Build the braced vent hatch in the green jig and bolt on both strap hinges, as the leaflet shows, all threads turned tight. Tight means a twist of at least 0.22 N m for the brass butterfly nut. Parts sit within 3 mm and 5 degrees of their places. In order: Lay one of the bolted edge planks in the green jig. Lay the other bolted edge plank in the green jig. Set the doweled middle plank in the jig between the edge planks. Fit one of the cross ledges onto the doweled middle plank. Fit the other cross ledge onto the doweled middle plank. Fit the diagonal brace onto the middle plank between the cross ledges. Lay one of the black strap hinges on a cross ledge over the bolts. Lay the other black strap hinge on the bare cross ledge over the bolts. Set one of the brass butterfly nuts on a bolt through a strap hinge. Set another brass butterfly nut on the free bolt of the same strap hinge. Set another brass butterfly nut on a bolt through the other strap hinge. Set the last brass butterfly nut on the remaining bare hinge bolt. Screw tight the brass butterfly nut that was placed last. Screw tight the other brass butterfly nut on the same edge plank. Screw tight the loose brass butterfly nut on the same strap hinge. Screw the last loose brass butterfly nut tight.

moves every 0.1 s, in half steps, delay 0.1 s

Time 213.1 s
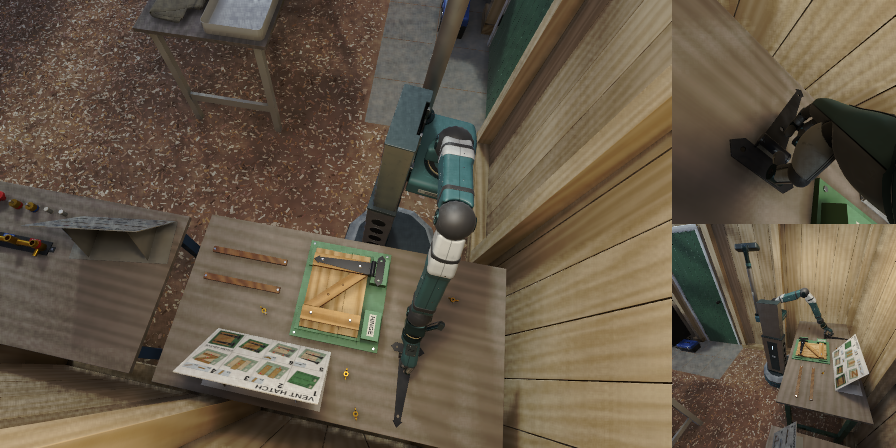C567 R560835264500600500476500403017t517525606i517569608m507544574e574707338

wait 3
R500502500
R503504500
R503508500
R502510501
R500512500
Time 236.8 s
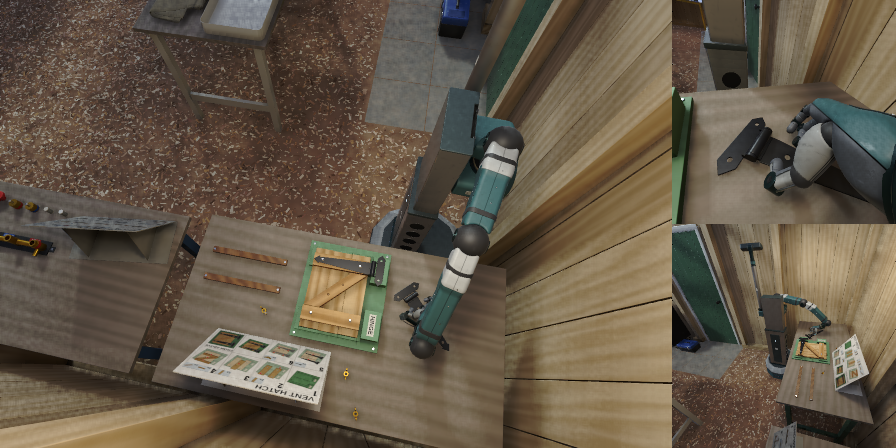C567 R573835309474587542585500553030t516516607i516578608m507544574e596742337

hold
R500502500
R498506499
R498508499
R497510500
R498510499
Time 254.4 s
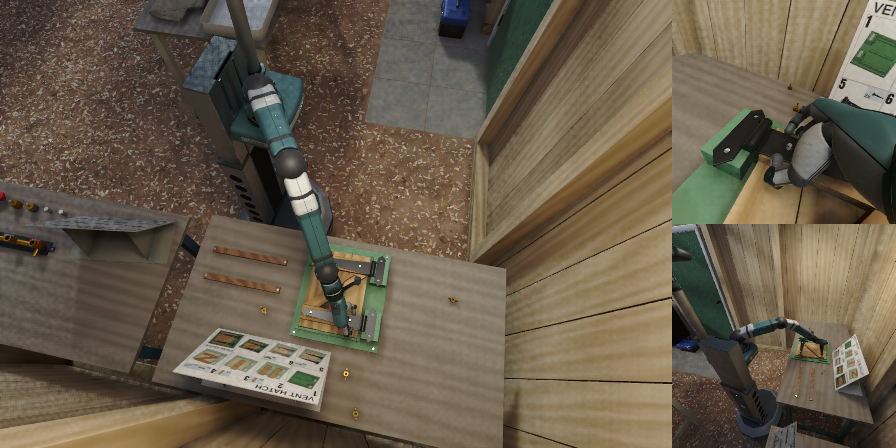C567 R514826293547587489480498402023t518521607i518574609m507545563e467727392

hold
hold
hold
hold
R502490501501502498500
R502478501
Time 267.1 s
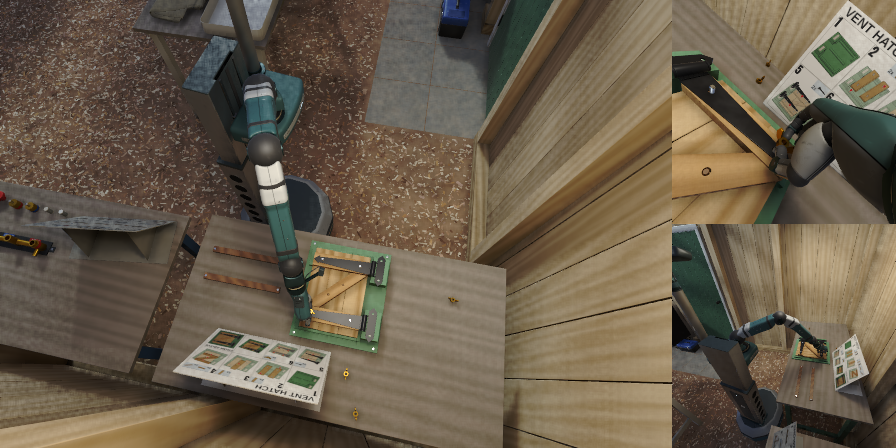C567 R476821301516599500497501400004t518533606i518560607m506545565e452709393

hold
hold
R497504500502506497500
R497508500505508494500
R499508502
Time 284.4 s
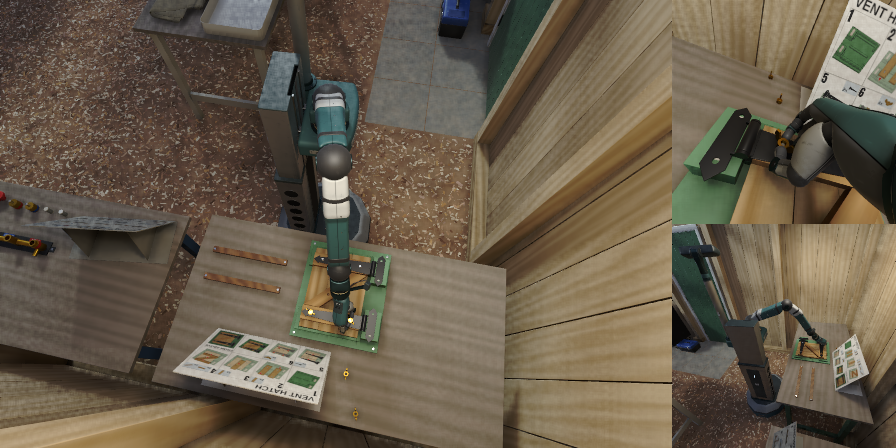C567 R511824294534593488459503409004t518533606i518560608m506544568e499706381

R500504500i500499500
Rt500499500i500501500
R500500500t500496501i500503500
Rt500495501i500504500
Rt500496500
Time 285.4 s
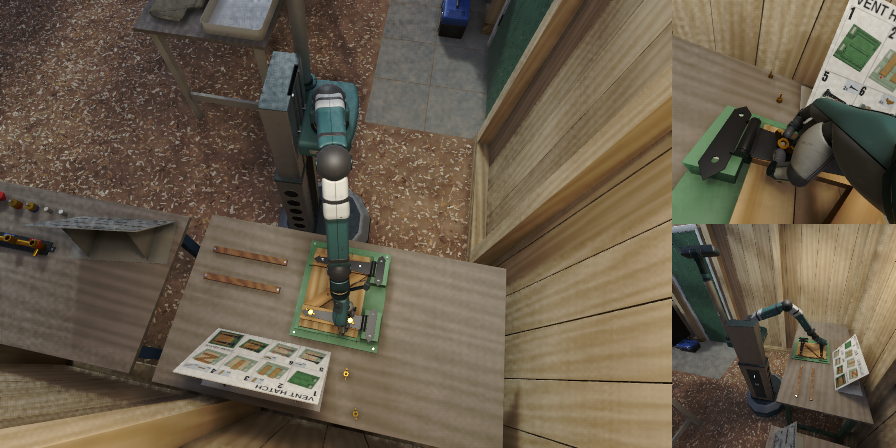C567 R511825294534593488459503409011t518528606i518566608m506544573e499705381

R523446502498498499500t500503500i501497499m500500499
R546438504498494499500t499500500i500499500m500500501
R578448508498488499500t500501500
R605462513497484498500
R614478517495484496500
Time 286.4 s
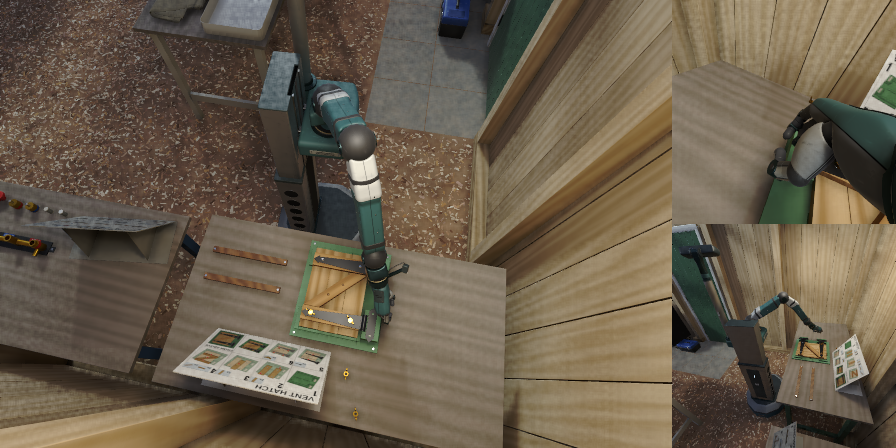C567 R549811301540591491478501403009t518530606i518565608m506543574e517696388

R538516513498494499500
R527512510
R518506506501498498500
R506502502
R500500500500500500500
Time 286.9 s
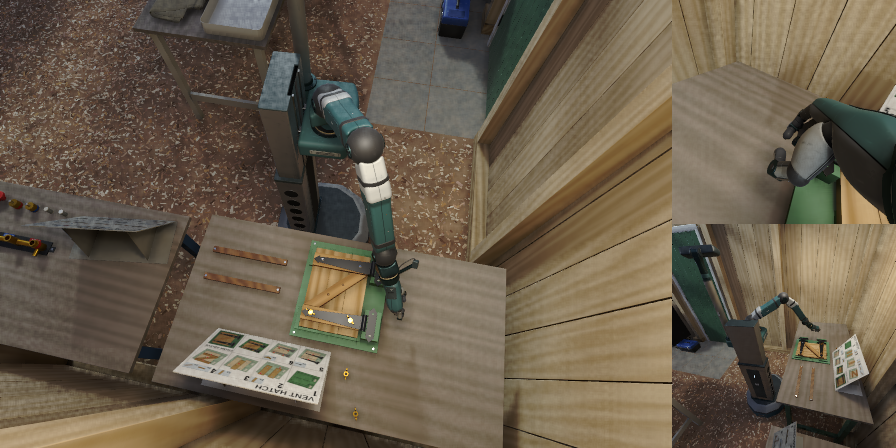C567 R557814304542591493481500402009t518530606i517565608m506543574e520698388

hold
hold
B505500496
B513500488
R503502500 B522500479
R503502500 B530499471
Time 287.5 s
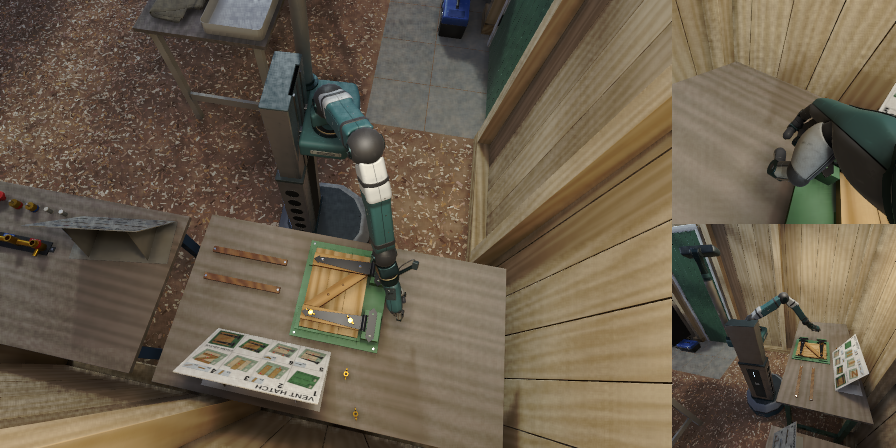C567 R556814303542590492480500402009t518530606i517565608m506543574e521698387

B538499464
R498500499 B546498458
B553498451
R501502498 B558497445
B562497441
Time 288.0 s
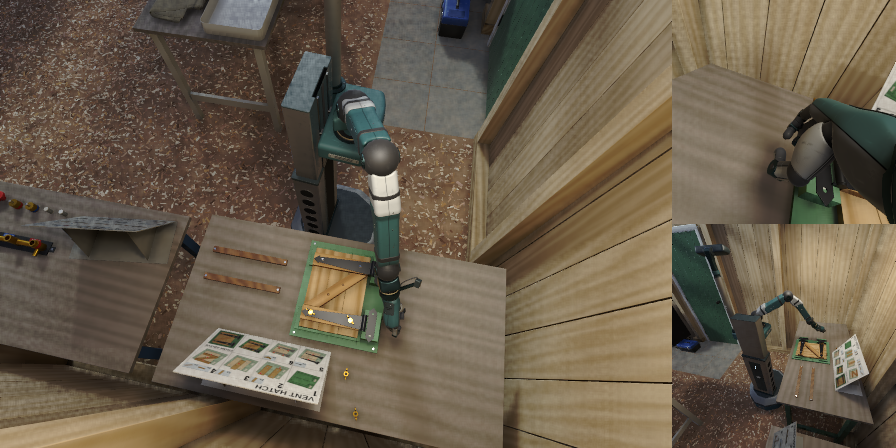C567 R553814288540591485465500406009t518530606i517565608m506543574e531698377

B565496437
B567496434
R498502499 B569496433
B569496434
R498500499 B568496434
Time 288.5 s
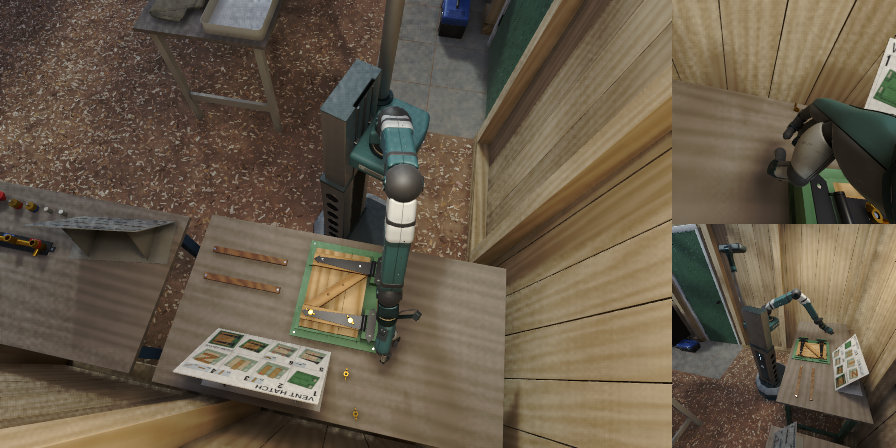C567 R542814264534591475441500419009t518530606i517565608m506543574e545698353

B565496437
B561496441
B556497446
B550497452
B544498458
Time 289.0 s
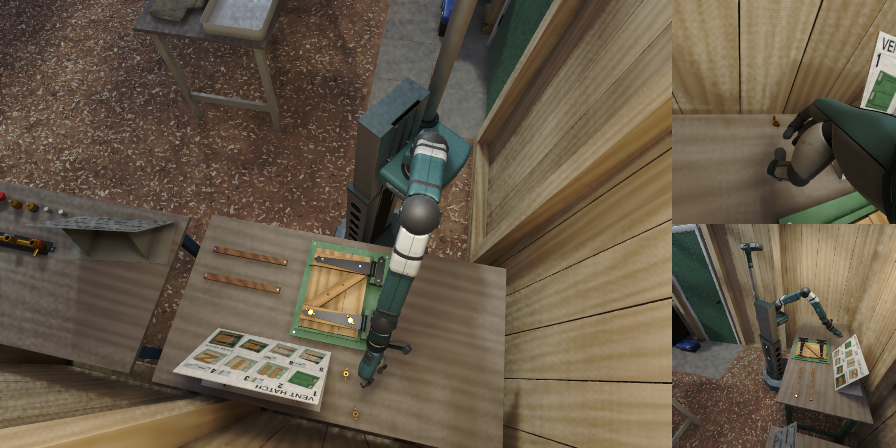C567 R529814247528591469426500433009t518530606i517565608m506543574e550698337

R499500502 B536498466
R502500501 B528498474
B520499481
R502498501 B511499491
hold
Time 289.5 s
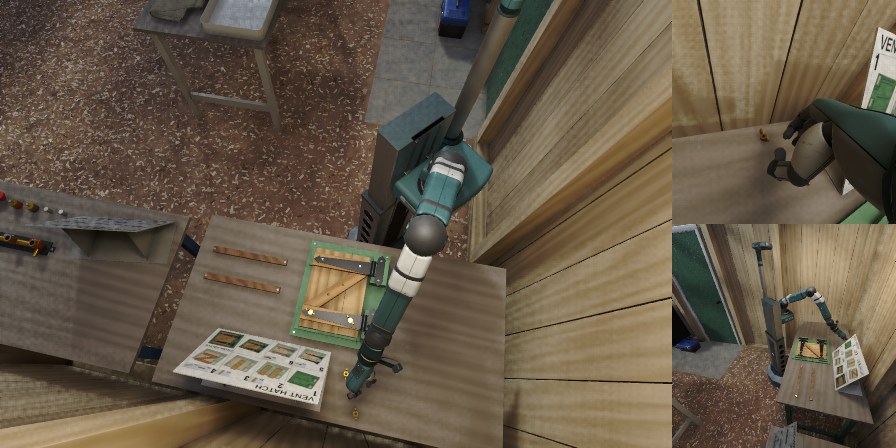C567 R520814238524591465418500443009t518530606i517565608m506543574e553698324

hold
hold
hold
hold
hold
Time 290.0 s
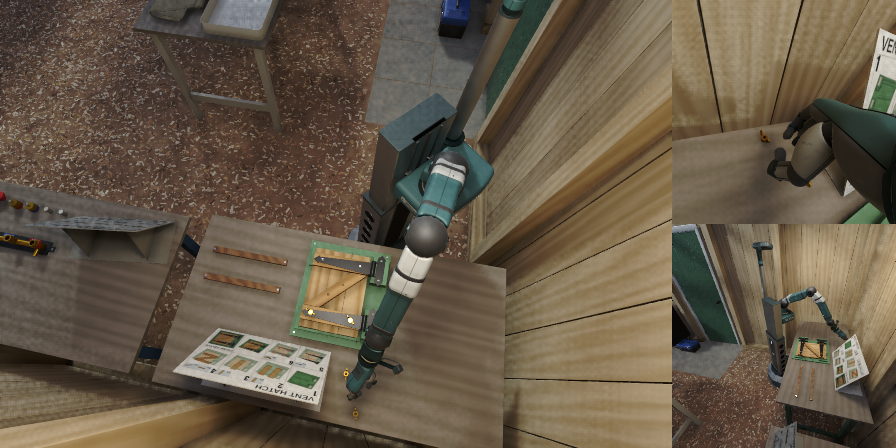C567 R520814238524591465418500443009t518530606i517565608m506543574e553698324

hold
hold
hold
R495510486
R489522472
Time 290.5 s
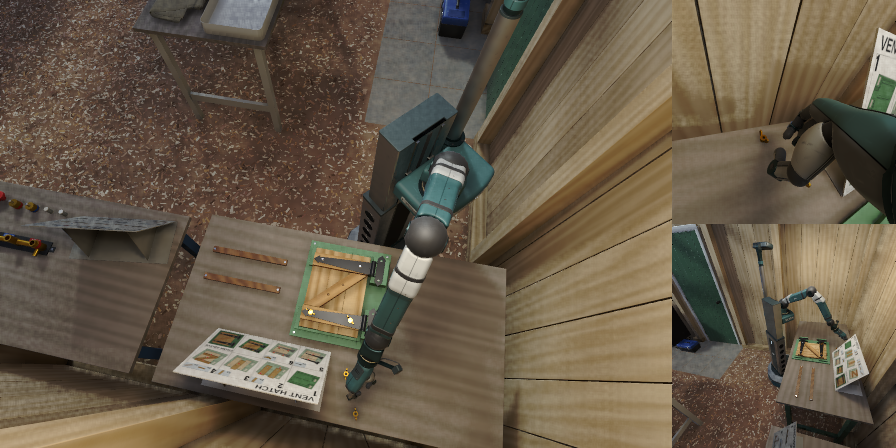C567 R520814238524591465418500443009t518530606i517565608m506543574e552699324

R483536455498500499500
R480546446
R480550443497500500500
R479550447
R484546458497502500500
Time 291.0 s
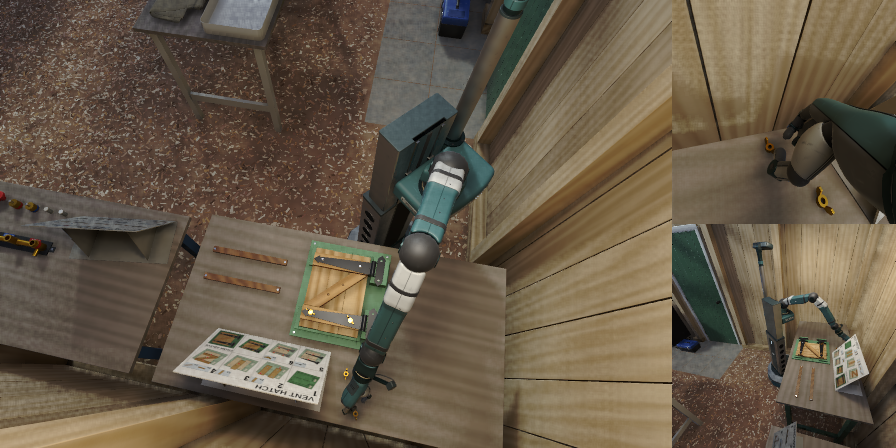C567 R515825225525590465418500443009t518530606i517565608m506543574e550718317

R489540472
R495534486
R498528496
hold
R499504502
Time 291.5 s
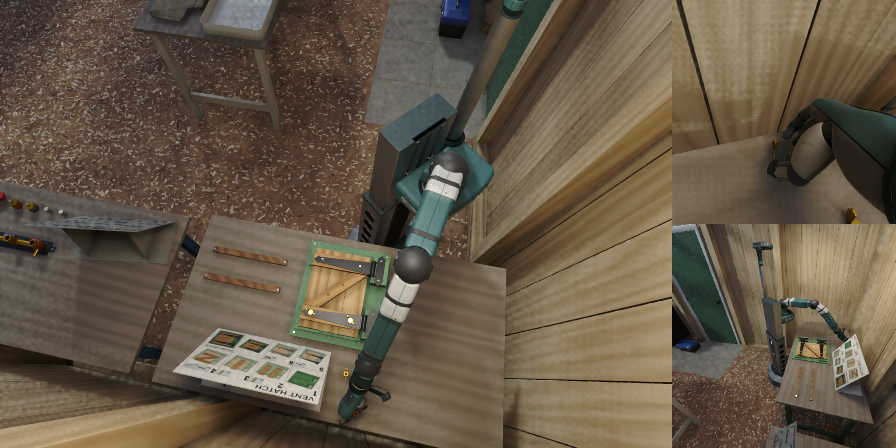C567 R513835219525590464417500444009t518530606i517565608m506543574e550729316

R499502502500500500500
hold
hold
hold
R502500501
R503504500503496502500
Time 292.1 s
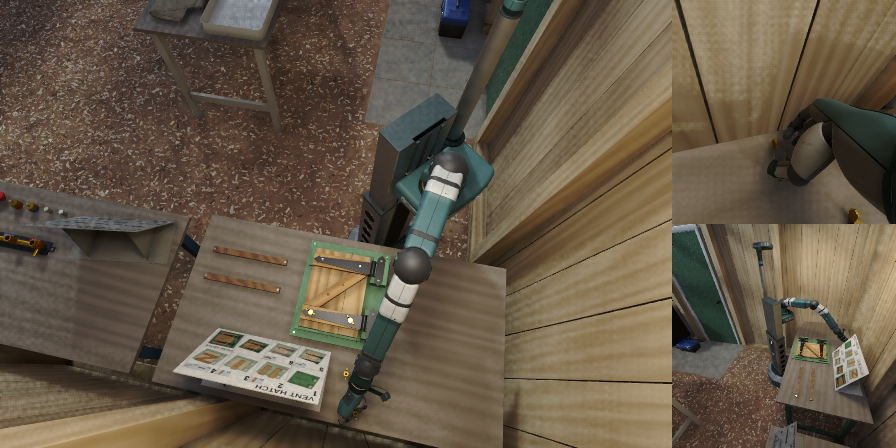C567 R513835219525590464417500444009t518530606i517565608m506543574e550729316

R503508500
R501510498502498501500
R500510500
R500510500
R500510500
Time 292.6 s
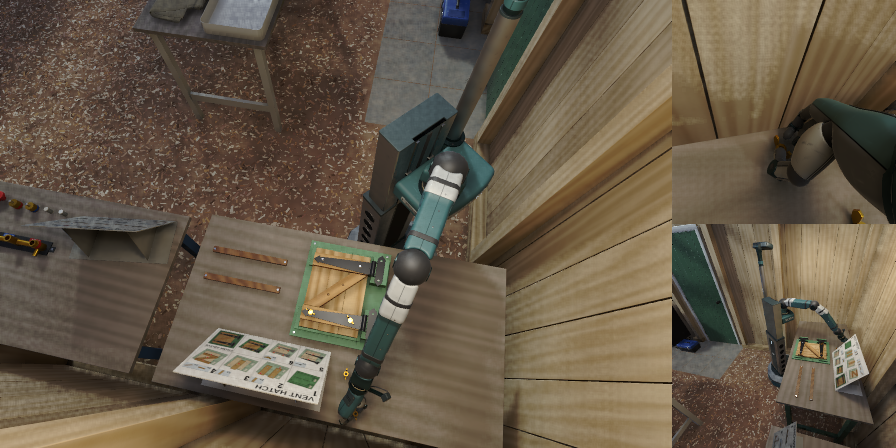C567 R514837219525591466419500442009t518530606i517565608m506543574e550731315

R500512500
R500508500
hold
R500500500
R500504500
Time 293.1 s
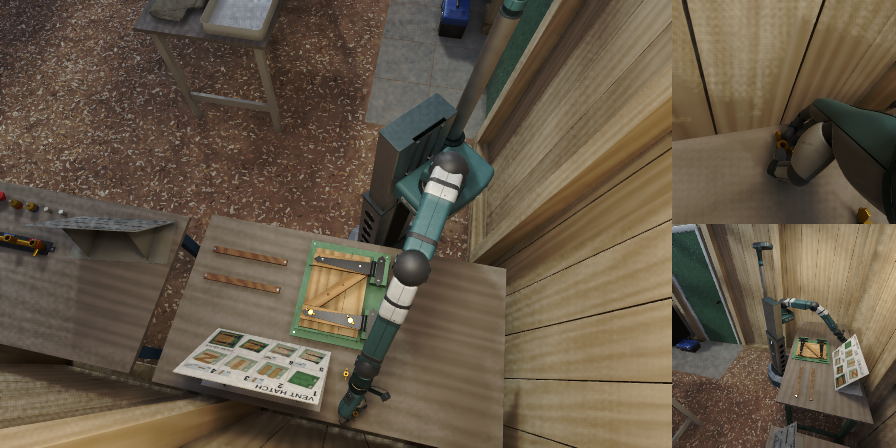C567 R514840219525591466419500442009t518530606i517565608m506543574e550733315

hold
R500504500
R502504501
R502506501
R500506500
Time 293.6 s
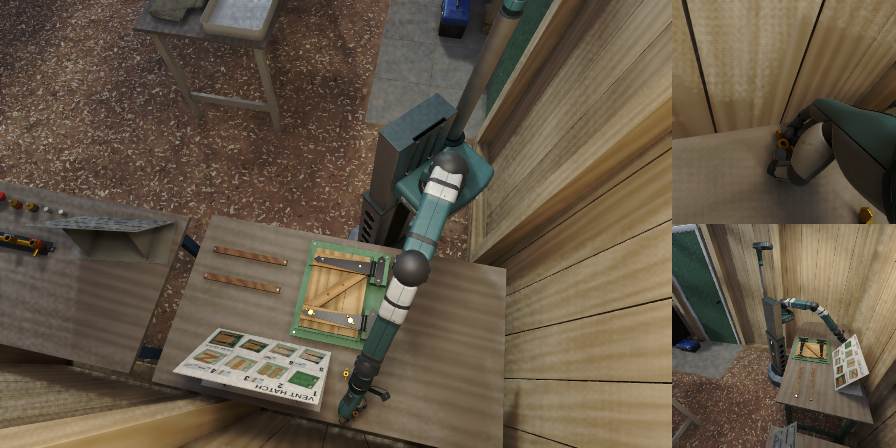C567 R514841219525591465419500442009t518530606i518565608m506543574e550734315

R500506500
hold
hold
R500500500t499500501 B500500500
hold
hold
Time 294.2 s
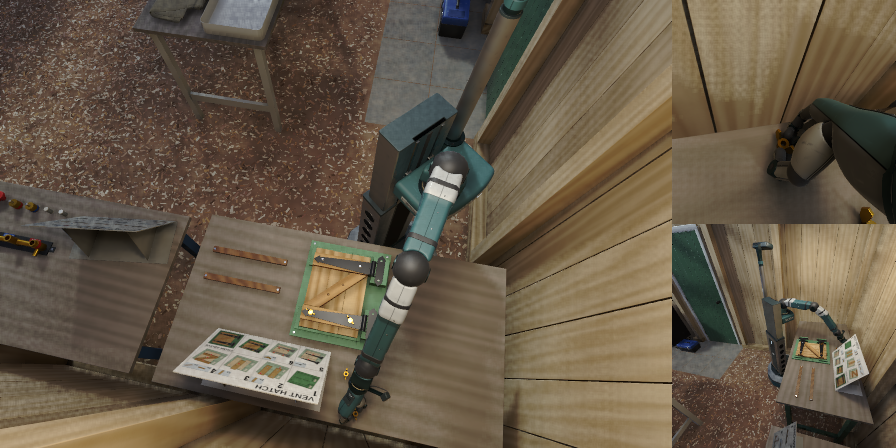C567 R514841219525591466419500442009t518529606i518564608m506543574e549734315

hold
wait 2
Rt500505500i501495500
hold
Ri501495500
Rt500498499i500499499
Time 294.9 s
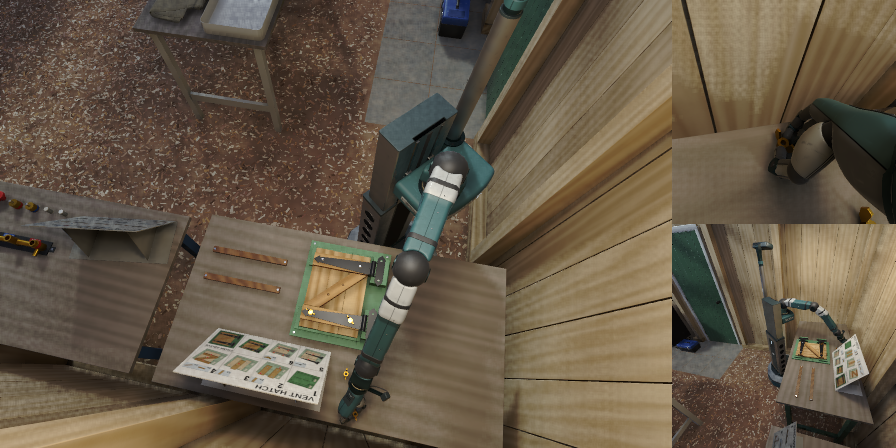C567 R514841220525591466419500442004t518533607i518561608m506543574e549734315

Rt500500498i500498498m500500499
Rt500502498i500497498m500500497
R502500501
Rt500502500m500500497
Rt500501500i500498500m500500497
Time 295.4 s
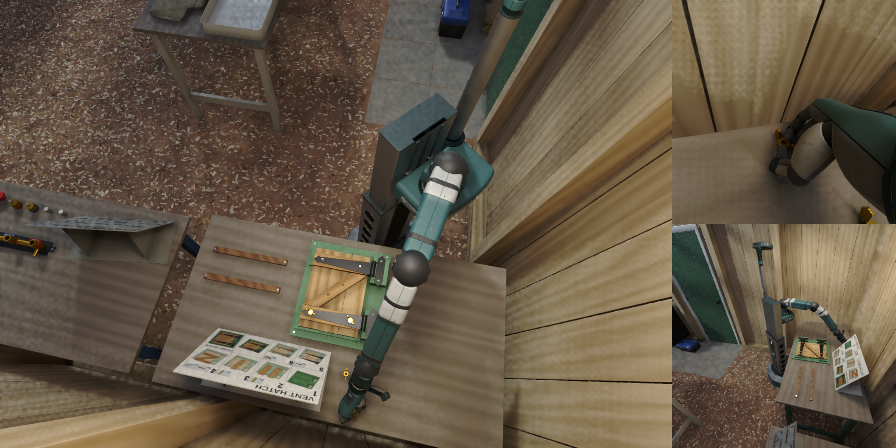C567 R514841220525591466419500442004t518533606i518560607m506544571e550734315

Rm500500497
Rm500500497
R500498500
R500492500
R500486500
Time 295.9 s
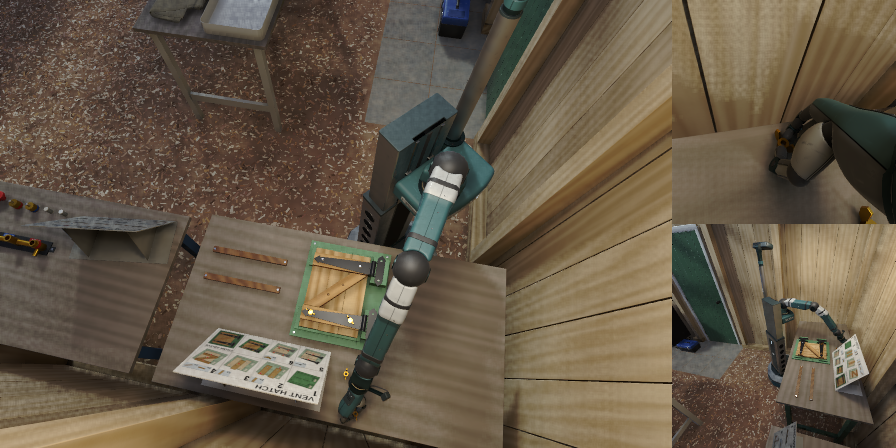C567 R514840220525591466419500442004t518533606i518560608m506544567e550734315

R500482500
R500474500
R500466500
R501458516
R504452542500502500500
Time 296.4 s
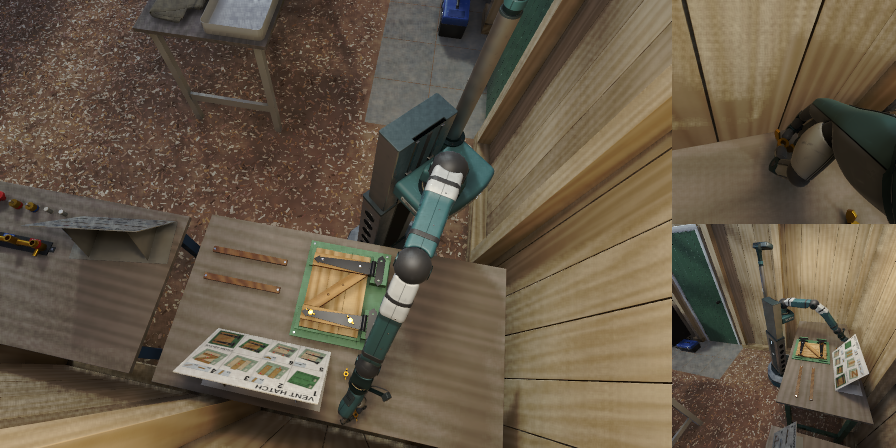C567 R514832221524591465419500442004t518533606i518560608m506544567e550725316

R505452571500504500500
R509460596501506498500
R514466612501508498500
R517468619501508498500
R518470620501508498500t500502499i501496498
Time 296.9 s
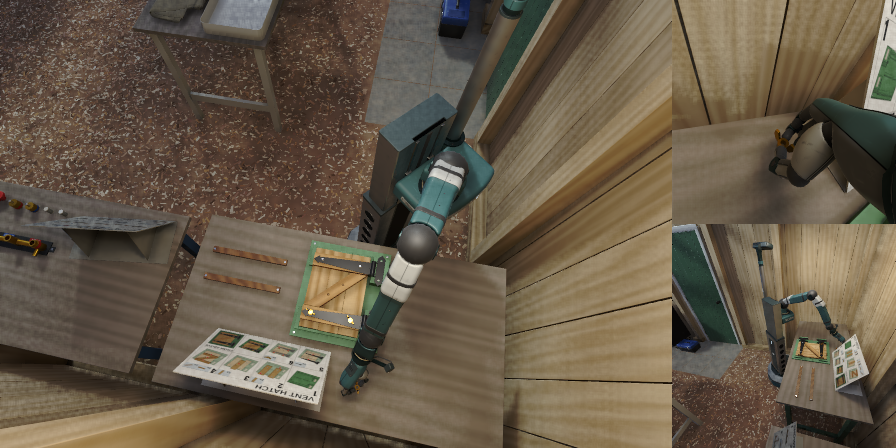C567 R515822244523590464416500447004t518533606i518560608m506544567e549705322

R521472620501508498500t500503499m500501499
R514474622501510498500i501496498
R500478624503514500500m500501498
R478484621500518500500
R457490615500522500500
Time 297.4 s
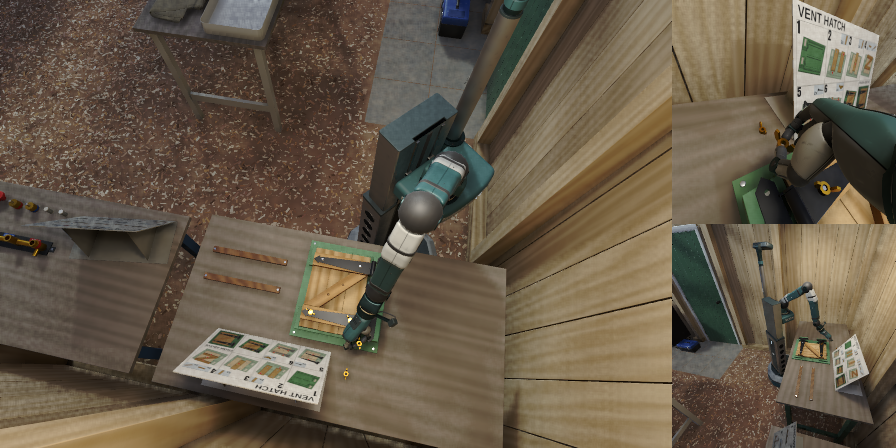C567 R517815277519590461410500456004t518533606i518560608m506545566e548687335

R443496612503526500500
R435500609503526500500
R434502610500528500500
R437502615500530500500
R445500618501530498500
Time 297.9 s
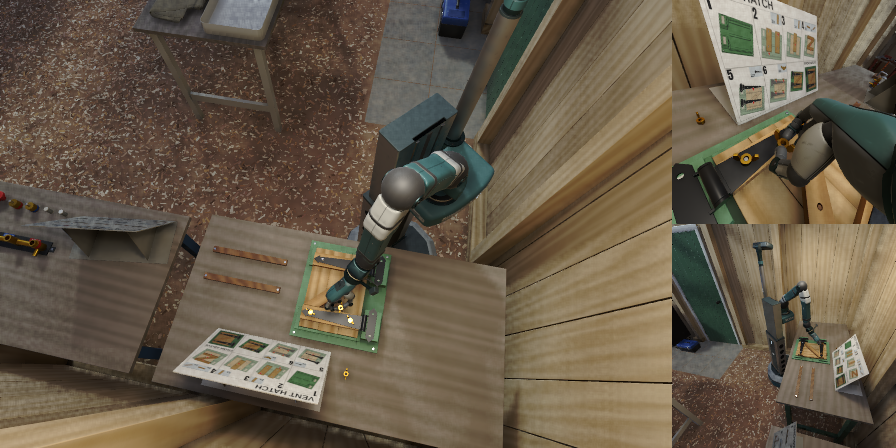C567 R499814309508590458402500482004t518533606i518560608m506545565e536682351

R451500620502530501500
R458502621502530501500
R467502615503528500500
R476504604500526500500
R482508591500524500500
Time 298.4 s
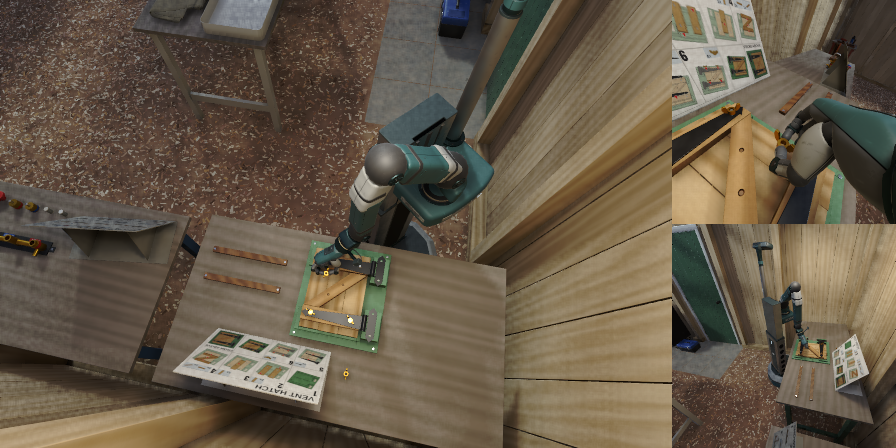C567 R489814338497590457400500508004t518533606i518560608m506545565e528680365

R488516573502518501500
R492524554502512501500
R498530533501508498500t500502500i500497499
R498530516m500499501
R498522506m500499502
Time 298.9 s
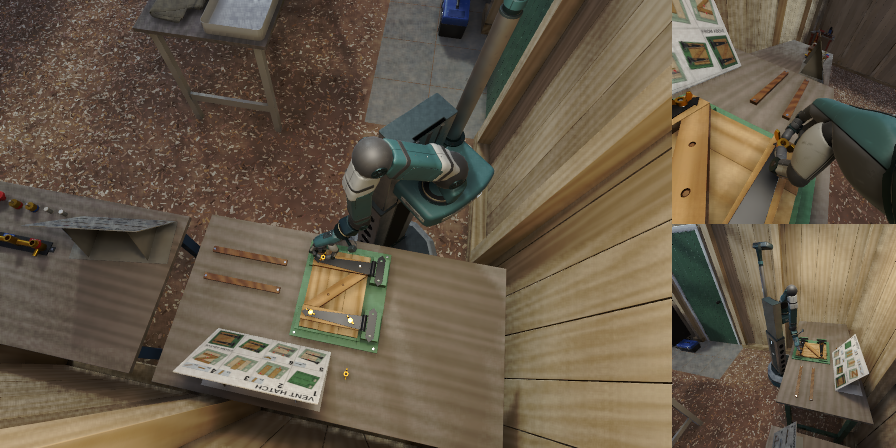C567 R487820350493591458402501519005t518532607i518560608m506545565e521686370

hold
hold
hold
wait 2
R498504499496506499500
R498508499490512497500
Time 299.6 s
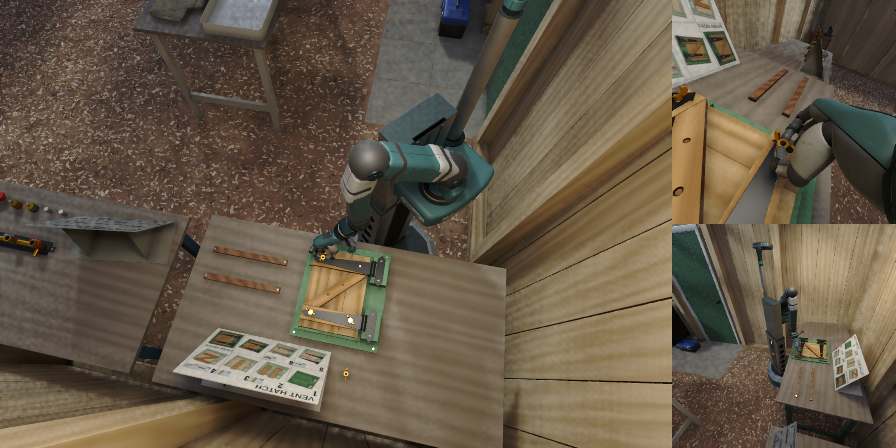C567 R487822350492590458402501519004t518532607i518560608m506544567e520688370

hold
R499502502
hold
R500500500
hold
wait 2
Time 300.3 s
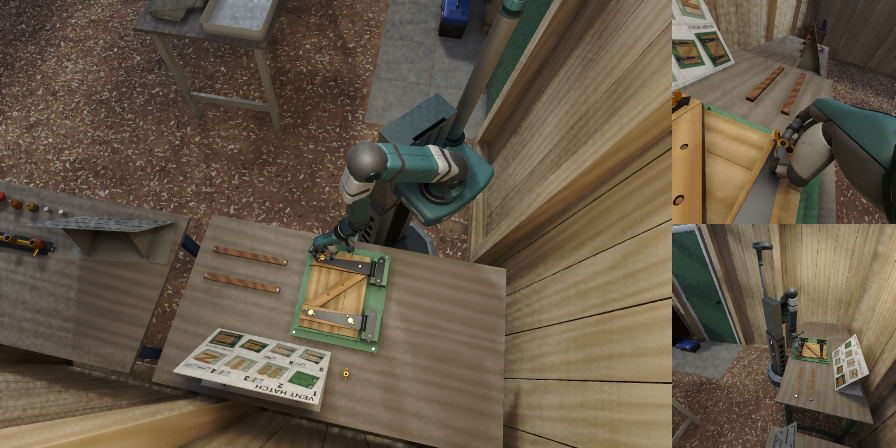C567 R486823350492589455403503524004t518532607i518560608m506544567e519689370

R500502500498502499500
R500504500497504498500
R500504500
R500504500
R500506500
R500506500
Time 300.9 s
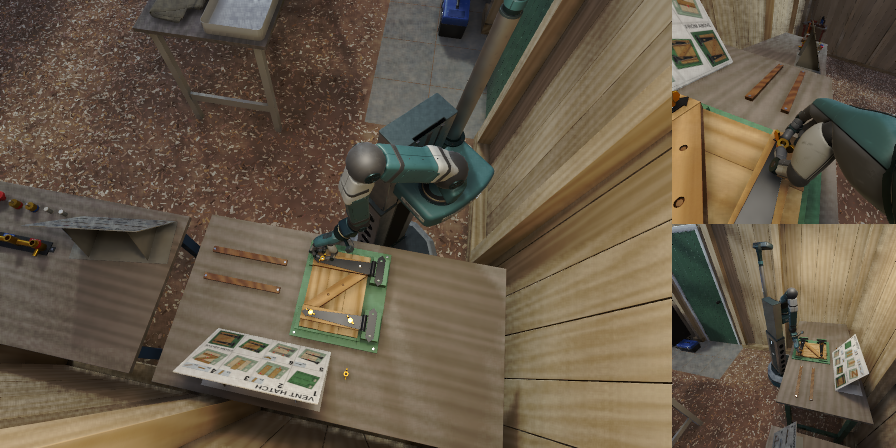C567 R486824350492588453403504525004t518532607i518560608m506544567e519689370

hold
hold
hold
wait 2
R500502500
R500504500i500498499m500500501
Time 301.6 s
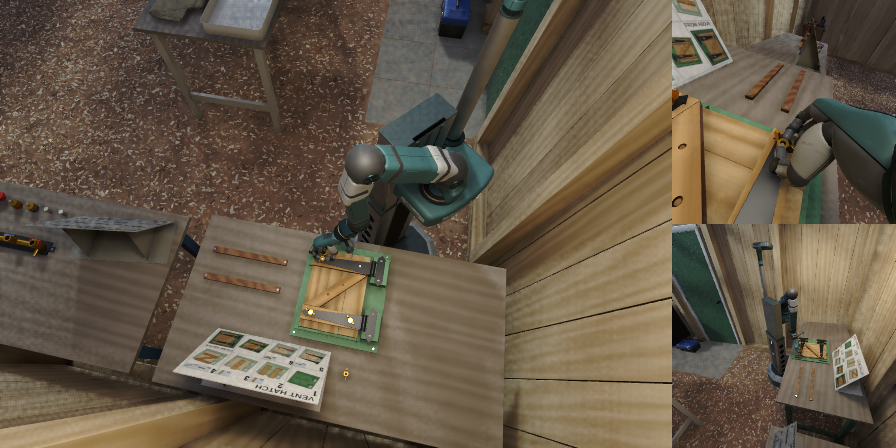C567 R486825350492588454403504525004t518532607i518560608m506544567e518690370

R500504500t500501500i500499500
Rt500499500i500501500m500500499
Rt500496501i500503500m500500499
Rt500495501i500505500
Rt500496500
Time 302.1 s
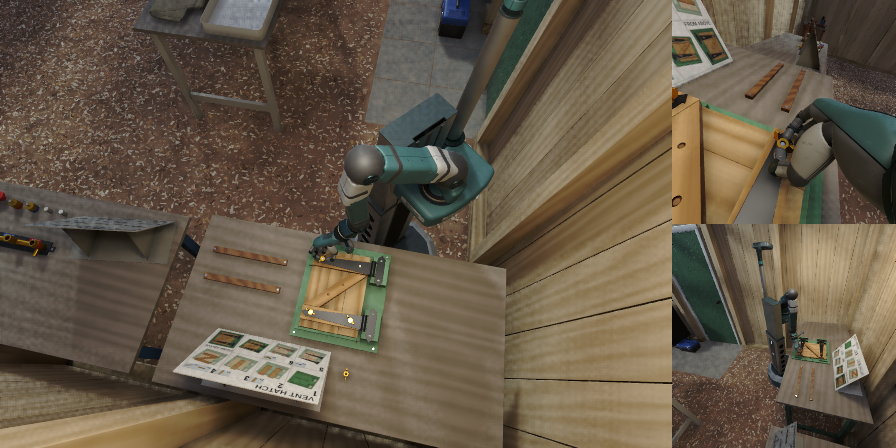C567 R486825350492588453403504525009t518529608i518563608m506544567e518691370

Rt500499499i499503500m500500503
Rm500500505
R500496500t500501499m500500506
R500480497
R500462493502496501500t500501499i500499499m500500503
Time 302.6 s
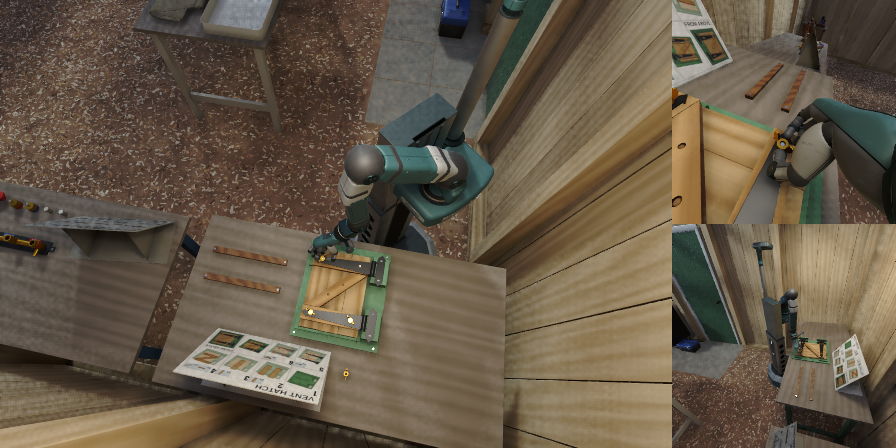C567 R486823350492588453403504525012t518528607i517566608m506544573e519689370

R507452470506486502500t500501500
R513450445510474503500t500501500
R522452417514462505500
R529458397517452507500
R538462388518448509500
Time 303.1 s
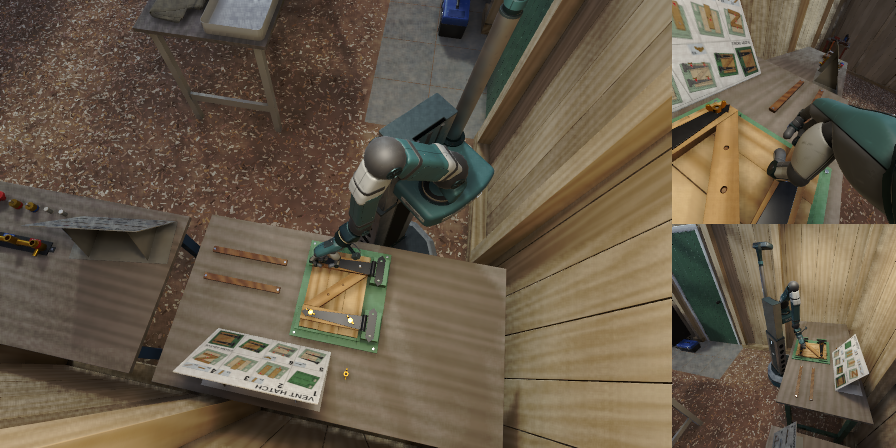C567 R491811334500592462400499497010t518529606i518565607m507543574e532677364

R546464387517448510500
R555470389517448510500
R562474389516446512500
R571478391515446513500
R577482395513448512500
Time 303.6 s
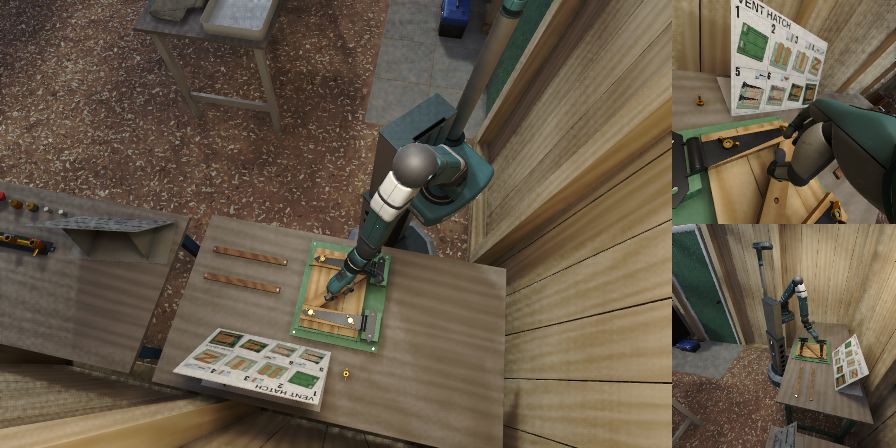C567 R504804309504597477412493454010t518529606i518565607m507543574e544672356

R584484400513448512500
R588484404512446514500
R595484408511448516500
R601484413511448516500
R607484420508448516500
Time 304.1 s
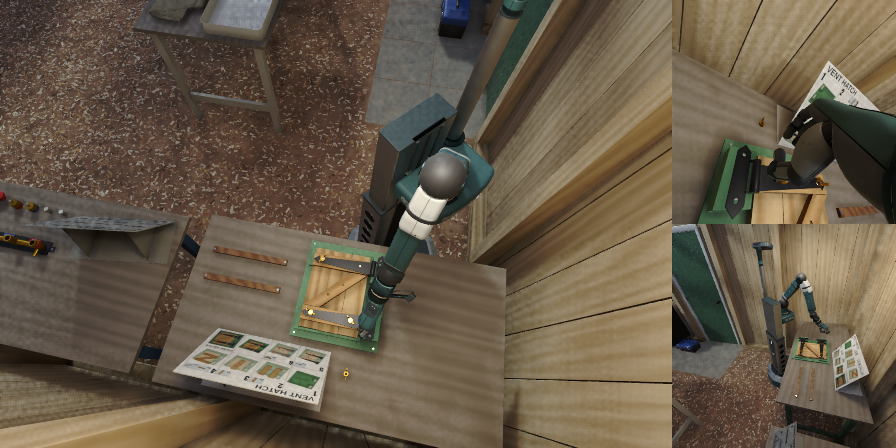C567 R530799283497600491450491414010t518529606i518565607m507543574e561669347

R609486426508448516500
R614488433508448516500
R618490438507448518500
R622494443505450516500
R626498451505450516500
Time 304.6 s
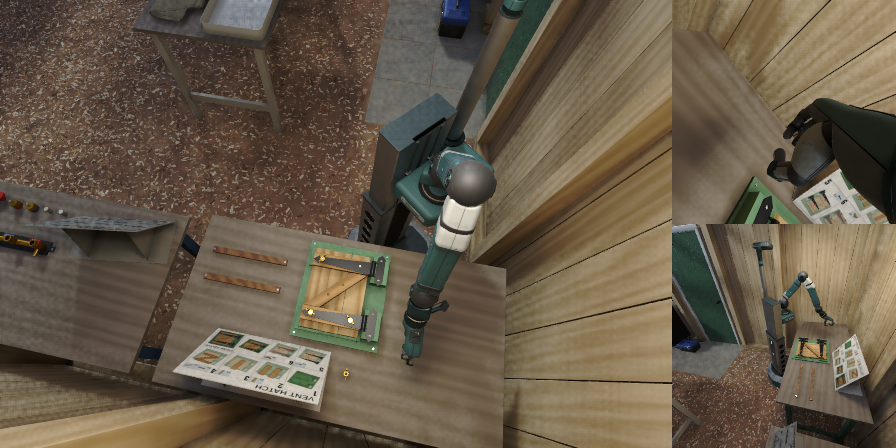C567 R559795266483598494498493400010t518529606i518565607m507543574e574669342

R621502460503452517500
R615504468501456516500
R605504476501462513500
R592504483502466511500
R576504489500472510500
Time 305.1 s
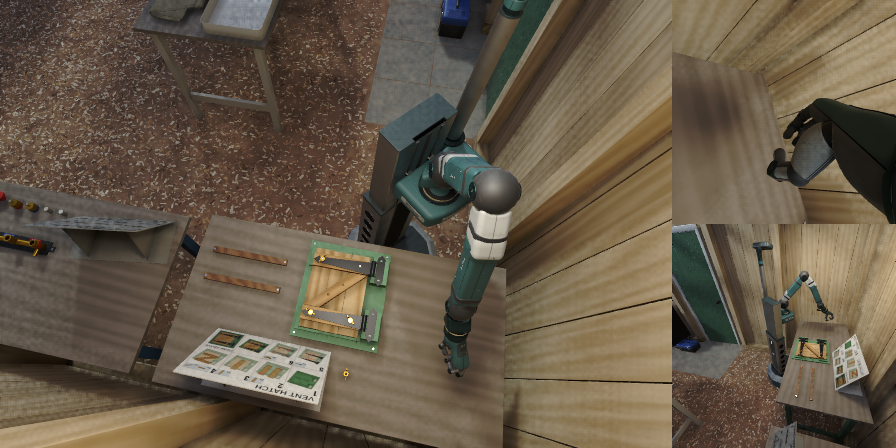C567 R586796259473595487537498407010t518529606i518565607m507543574e586671339

R560504492500478507500
R546502494499484504500
R534502498500490503500
R520500500500494503500
R507500500500498500500
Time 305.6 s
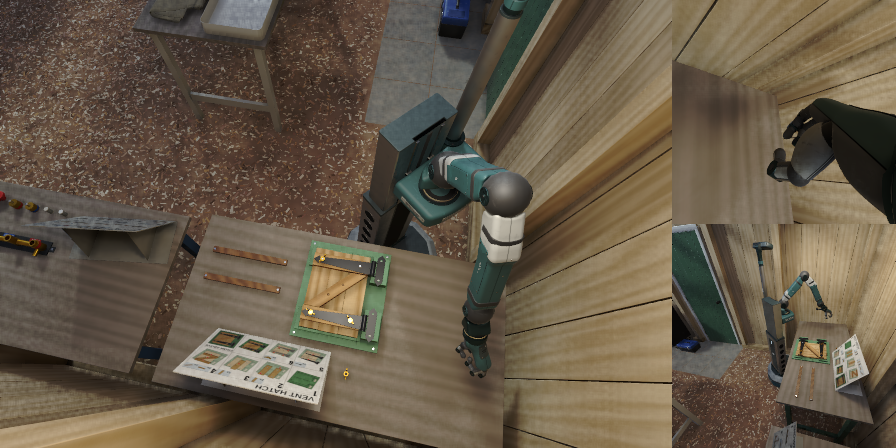C567 R597796258470594483549500413010t518529606i518565607m507543574e590672338

hold
hold
B499500503
B497500512
B494500524
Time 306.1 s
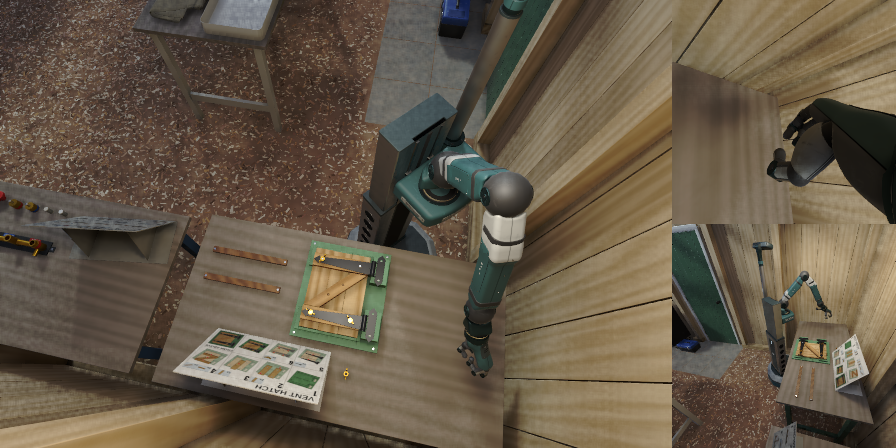C567 R599796258471594482551500414010t518529606i518565607m506543574e591672338

R502498501 B490500537
B487499548
B485499557
R502500501 B483499564
B481499570
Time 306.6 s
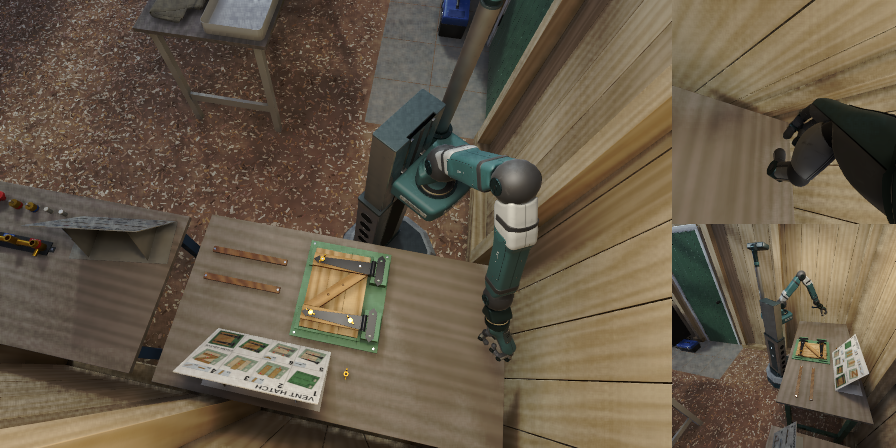C567 R622796271475594477566500425010t518529606i518565607m507543574e599672348

B480499574
B480499575
B480499575
B481499572
B482499567
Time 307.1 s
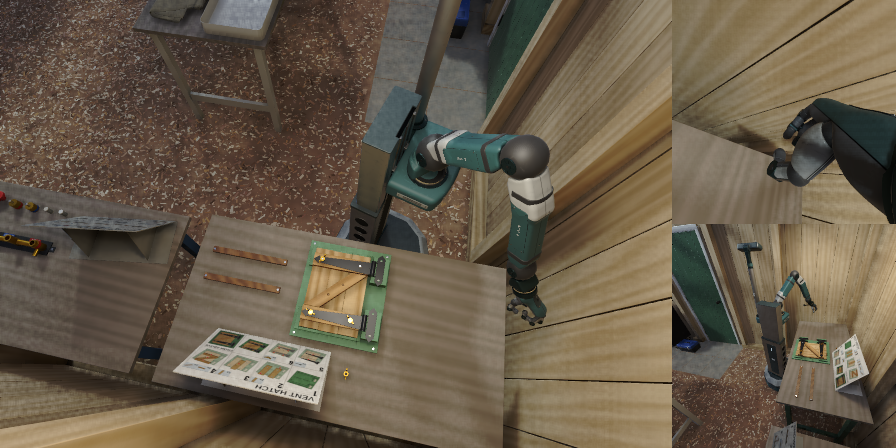C567 R650796297482594471584500447010t518529606i518565607m506543574e606672364

B484499559
B487499550
B490499539
R501500498 B493499528
B496500515
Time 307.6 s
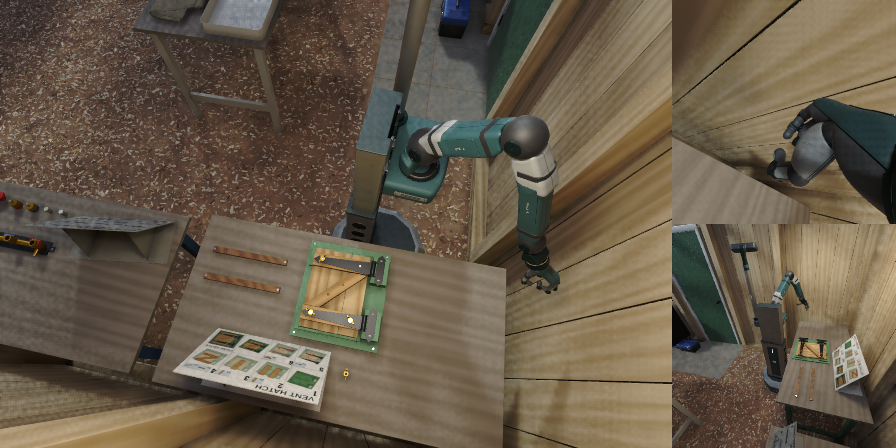C567 R663796316488594468593500462010t518529606i518565607m507543574e609672375

R498500499 B497500505
B492500500
B483500499
B473500499
B464500499
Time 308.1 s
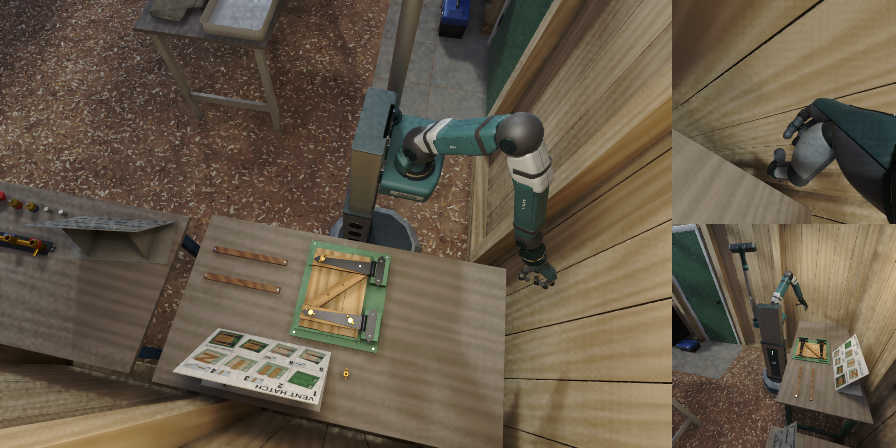C567 R659796318488594468593500463010t518529606i518565607m507543574e605672376

B456500499
B449500499
B443500499
B438500500
B435500500
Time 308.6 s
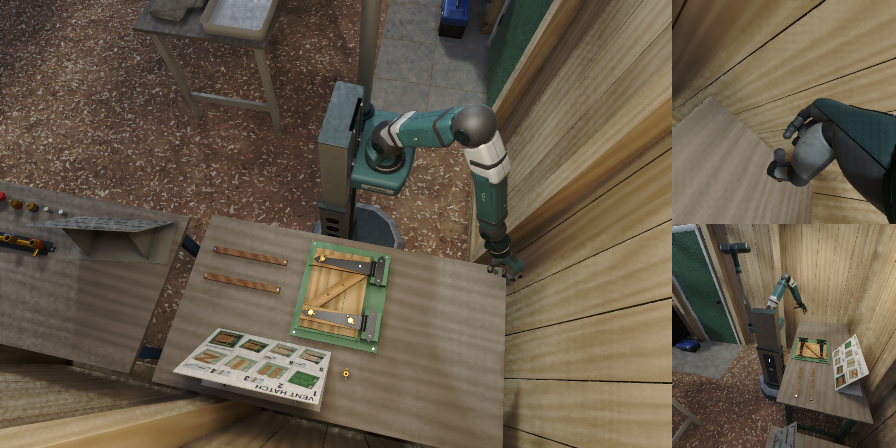C567 R633796325488594468593500463010t518529606i518565607m506543574e581672383

R500500500 B433500500
B432500500
B432500500
B434500500
B438500500
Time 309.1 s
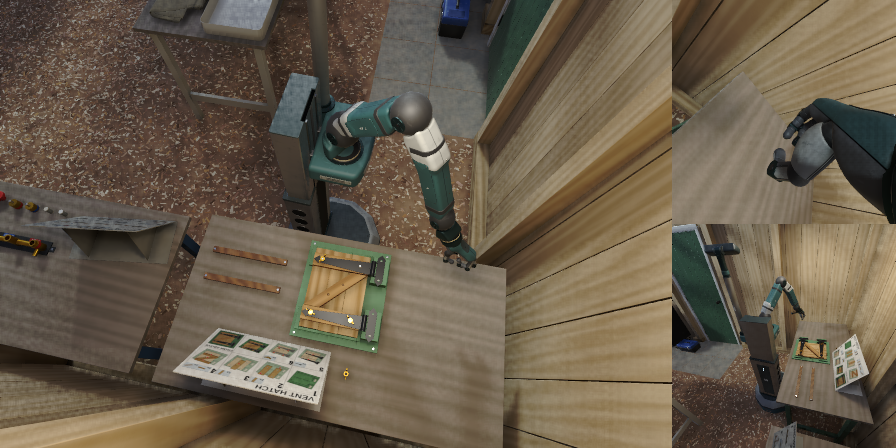C567 R597796335488594468593500463010t518529606i518565607m507543574e546672392

B443500500
B448500500
B455500500
B463500500
B471500500
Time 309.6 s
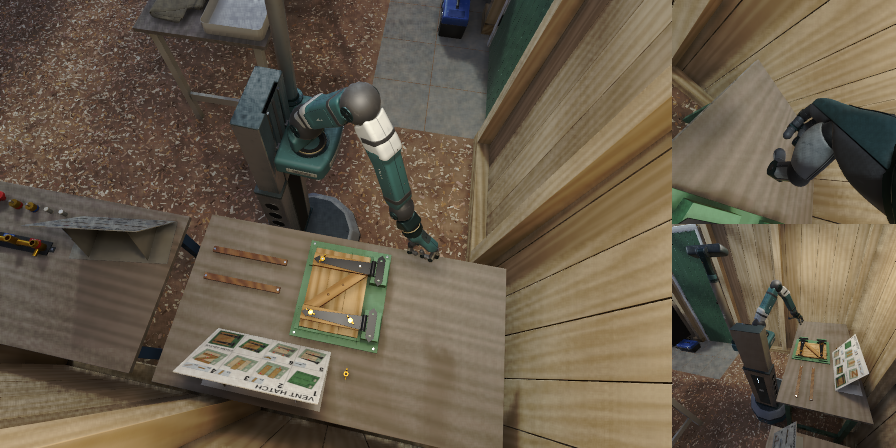C567 R567796343488594468593499463010t518529606i518565607m507543574e512672401

B481500500
B491500500
hold
hold
hold
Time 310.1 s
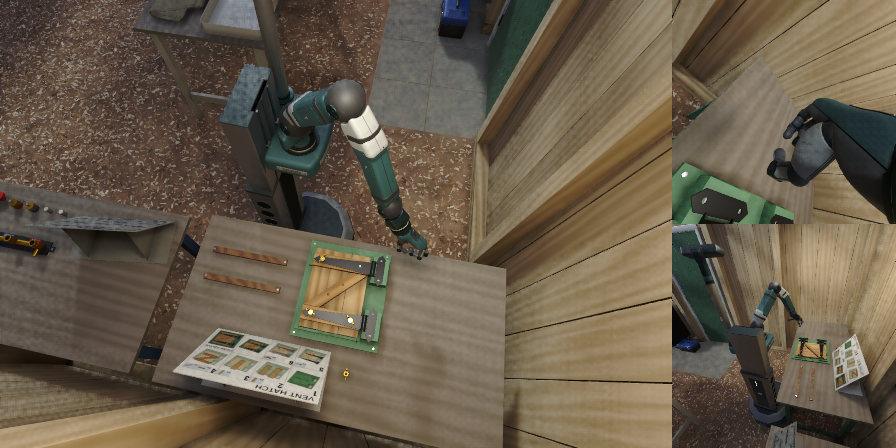C567 R563796344488594468593500463010t518529606i518565607m506543574e507672402

hold
B500500499
B500500494
B500500486
B500500476
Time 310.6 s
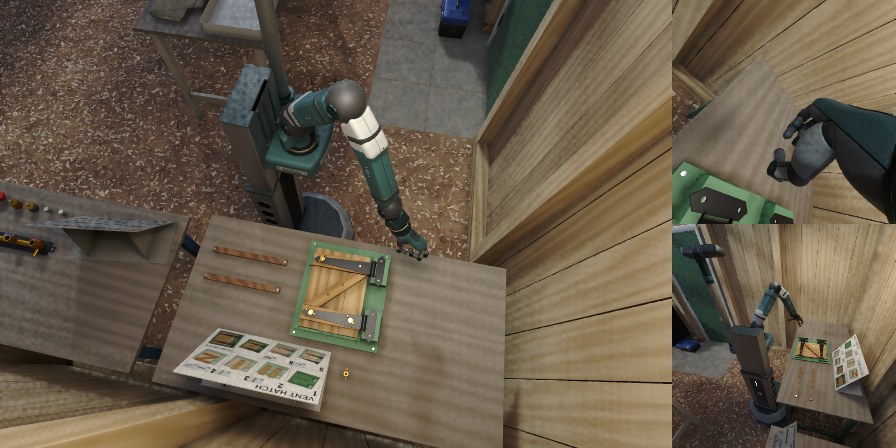C567 R561796342487594468592500461010t518529606i518565607m507543574e507672401

R498500499 B500500467
B499500459
B499500451
B500500444
R498500499 B500500437
